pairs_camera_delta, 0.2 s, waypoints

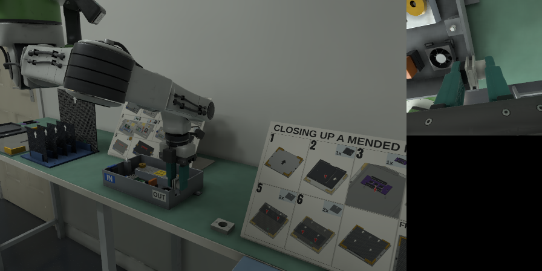R -74 138 877, -2 96 29, 84 17 -52, 31. Base. Camera 452, 1 -96 -29

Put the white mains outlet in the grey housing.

position x=+0 y=+5 z=+2 grip=-30 | base forward=+0 left=+0 turn_left=+0.0
